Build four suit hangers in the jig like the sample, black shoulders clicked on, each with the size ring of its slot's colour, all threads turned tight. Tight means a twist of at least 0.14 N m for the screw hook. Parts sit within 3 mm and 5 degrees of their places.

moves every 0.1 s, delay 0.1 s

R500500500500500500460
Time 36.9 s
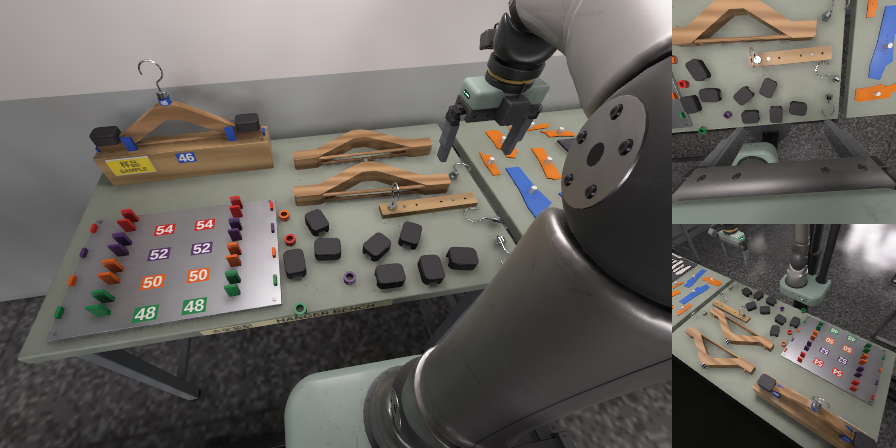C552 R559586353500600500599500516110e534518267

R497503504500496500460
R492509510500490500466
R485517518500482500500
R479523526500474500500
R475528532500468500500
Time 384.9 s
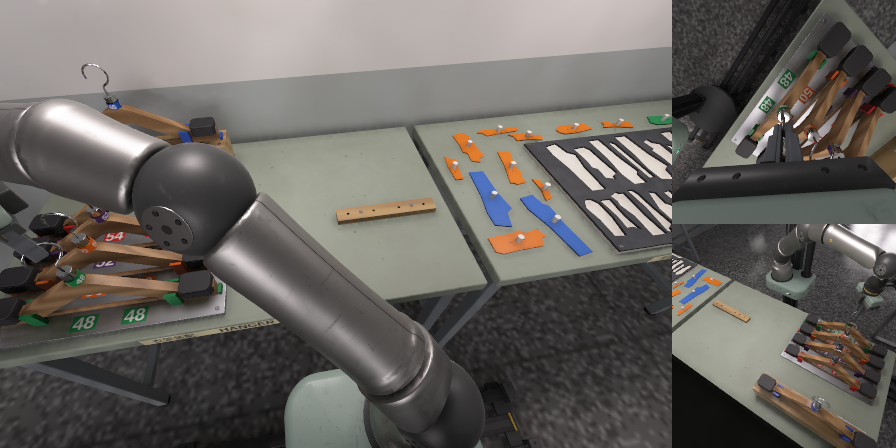C552 R379603312500600500435500576004e467550292

R501501501500558500500
R501501501500558500500
R502501500500559499500
R502501500500559499500
R502501500500559499500
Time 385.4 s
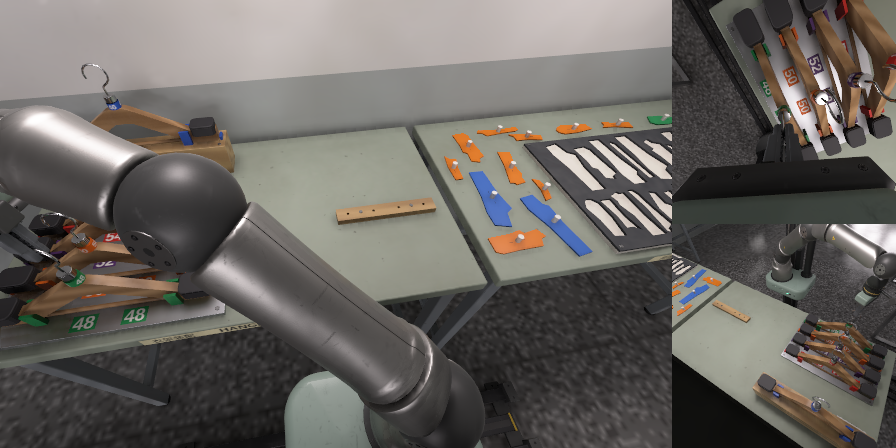C552 R379603312500600500539500592004e466549287

R501501500500559500500
R501501500500559500500
R501501500500559499500
R501501500500559499500
R501501500500559500500
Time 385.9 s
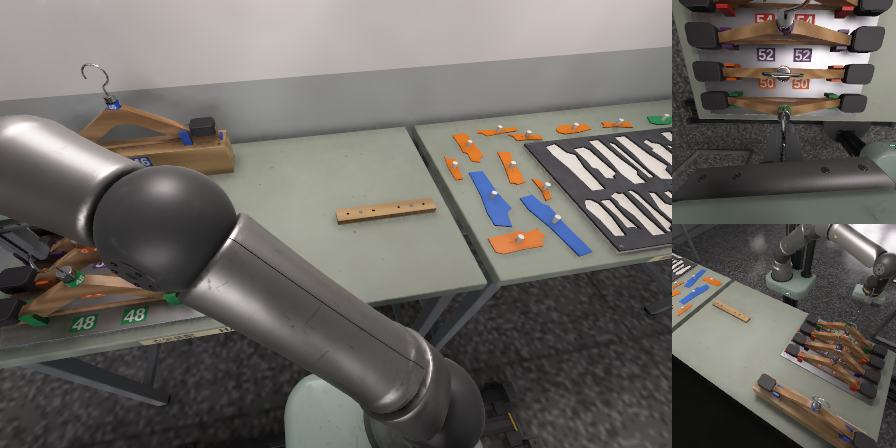C552 R379603312500600500600500505004e465549283

R500501500500559500500
R500501500500559500500
R500501500500559500500
R500501500500559500500
R500501500500558499500
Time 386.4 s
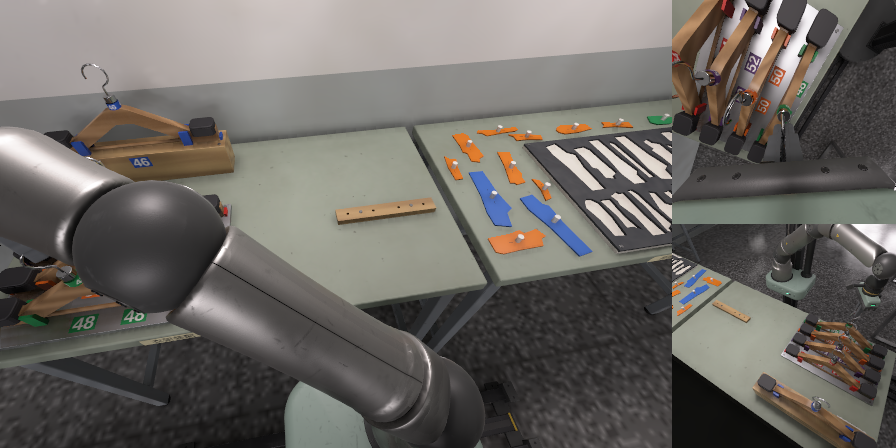C552 R379603312500600499548500412004e463548279

R500501500500555499522
R499501500501534500500
R500500500501512500500
R500499500
R500500501500496500536
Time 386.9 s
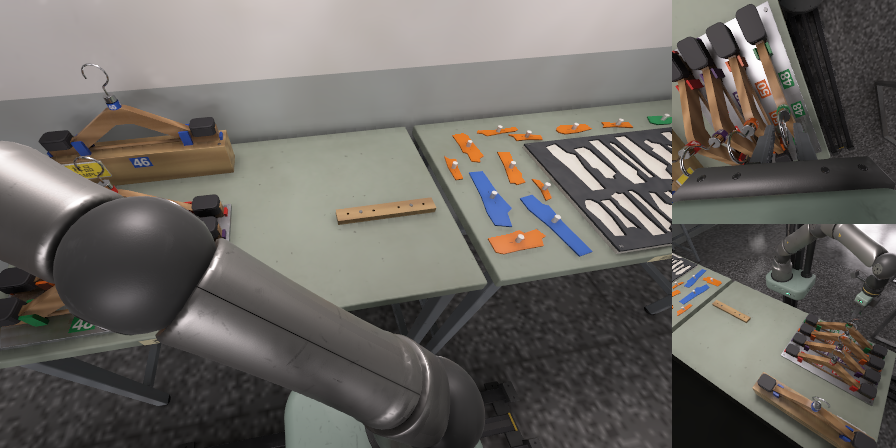C552 R379603312500600500486500401026e463549276

R500500500500475500500
R500500500500453500500
R500500500500443500500
R500500500500441500500
R500500500500441500500
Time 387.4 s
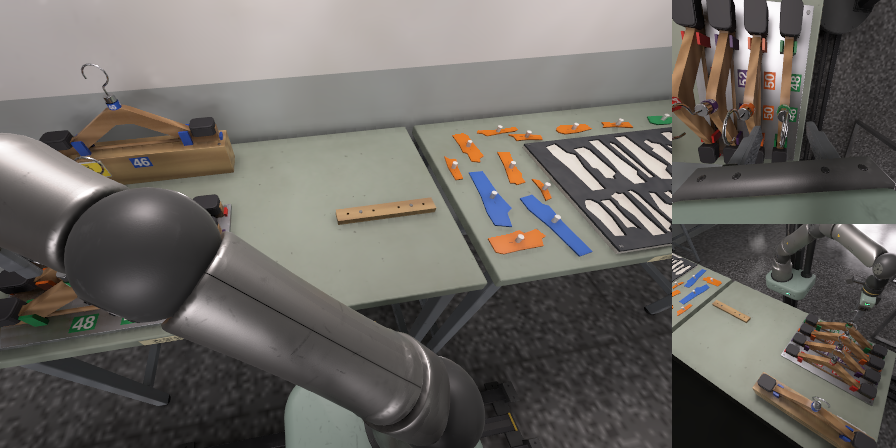C552 R379603312500600500553500415062e464548280

R500500500500441500500
R500500500500441500500
R500500500500441500500
R500500500500441500500
R500500500500441500500
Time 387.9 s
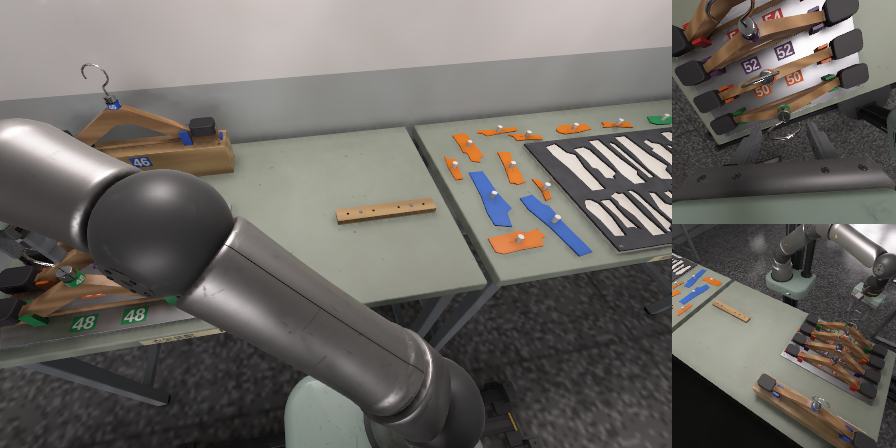C552 R379603312500600500599500511062e465548284

R501500500500442500500
R500500500500442499500
R500500500500441499500
R500501500500441500500
R500500500500441500500
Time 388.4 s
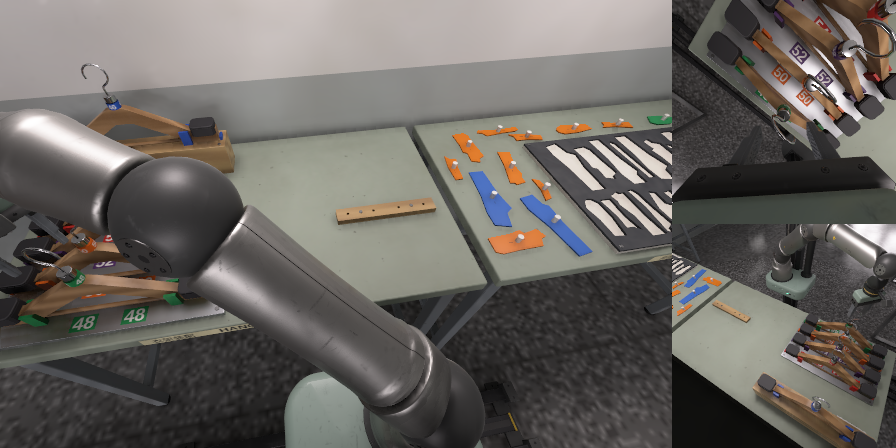C552 R379603312501600500534500594062e467549289

R500500500500441500500
R500500500500442500500
R500500500500442500500
R500500500500441500500
R500500500500441500500
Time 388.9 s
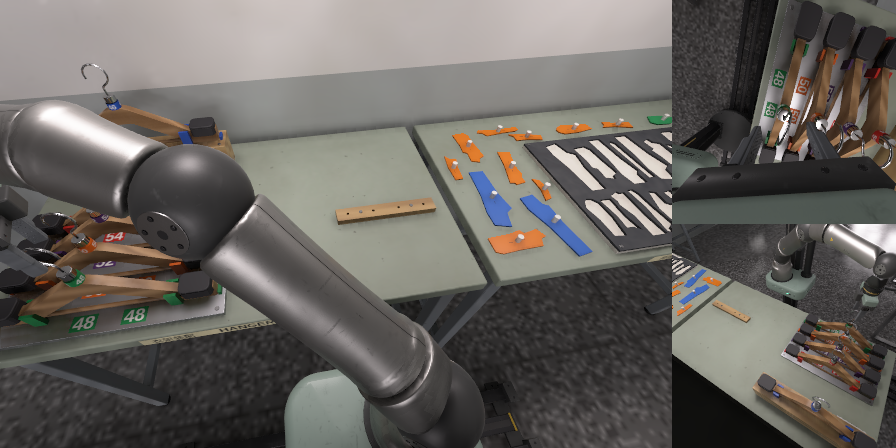C552 R379603312500600501431500572062e468550293

R500500500500441500500
R500500500500441500500
R500500500500442500500
R500500500500441500478
R499501500500441500500
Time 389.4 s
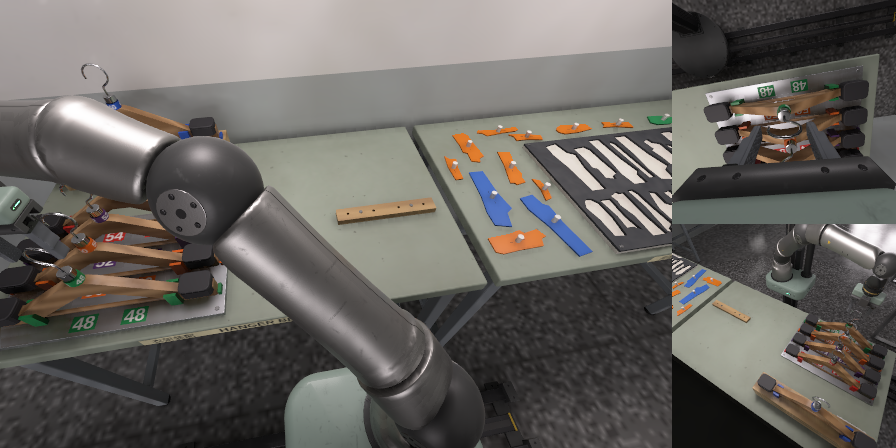C552 R379603312500600500405500470061e469551298

R500500500500446500460
R500500500500466500460
hold
R500500500
hold
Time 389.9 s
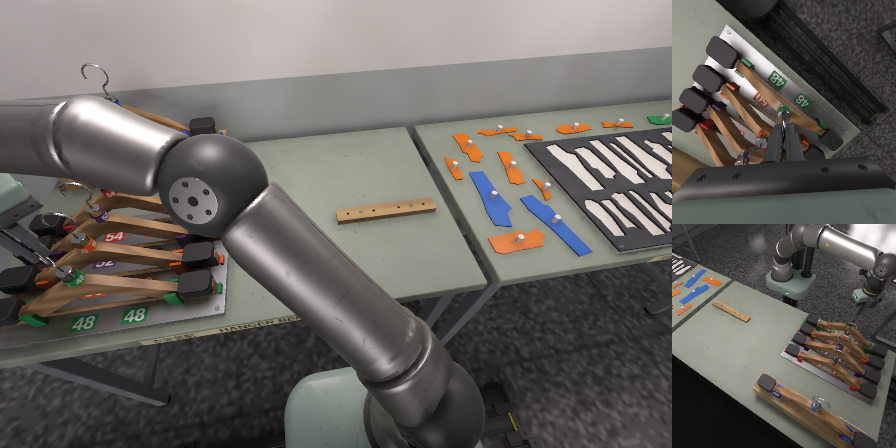C552 R379603312499600500442500419004e469553300

R500500500500500500500
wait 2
R500500500500525500500
R500500500500549500500
R500500500500558500500
R500500500500559500500
